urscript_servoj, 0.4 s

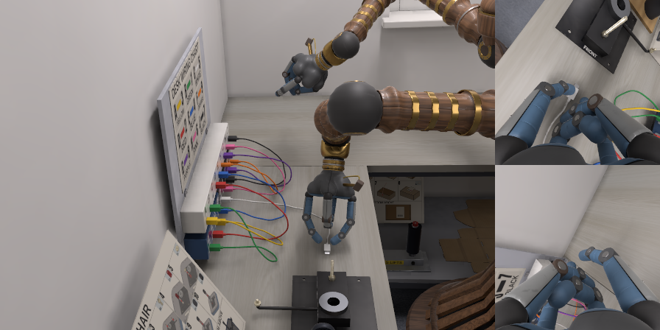R joints 60 108 -99 130 45 -76 -77, 732 -322 244, 73 -26 -63, -59 22 -78, 0, tips 0 27 136, 17 0 179, 0 -26 93, -17 0 178. L joints 25 103 -120 118 84 -91 -5, 558 204 39, 6 55 -83, 9 83 55, 0, tips 0 -27 137, 20 0 179, 0 26 93, -20 0 179. Torso joints 190. Base. Camera 508 1443 962, 17 -86 -49, -98 -17 -6
servoj([1.0526, 1.8811, -1.7320, 2.2648, 0.7875, -1.3269, -1.3469]) # right
rq_move(255) # right
set_thumb([0.000, 0.027, 0.136]) # right
set_index([0.017, 0.000, 0.179]) # right
set_middle([0.000, -0.026, 0.093]) # right
set_ring([-0.017, 0.000, 0.178]) # right
servoj([0.4388, 1.8034, -2.0988, 2.0577, 1.4739, -1.5835, -0.0901]) # left
rq_move(255) # left
set_thumb([0.000, -0.027, 0.137]) # left
set_index([0.020, 0.000, 0.179]) # left
set_middle([0.000, 0.026, 0.093]) # left
set_ring([-0.020, 0.000, 0.179]) # left
set_torso([0.190])
set_base([0.000, 0.000, 0.0000])

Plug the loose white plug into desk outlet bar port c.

set_thumb([0.000, 0.035, 0.121]) # right
set_index([0.018, 0.000, 0.179]) # right
set_middle([0.000, -0.025, 0.109]) # right
servoj([0.2424, 1.7536, -2.1216, 1.8681, 1.6181, -1.7720, 0.0285]) # left
set_thumb([0.000, -0.034, 0.122]) # left
set_index([0.020, 0.000, 0.178]) # left
set_middle([0.000, 0.024, 0.109]) # left
set_base([0.000, 0.000, 0.0001])
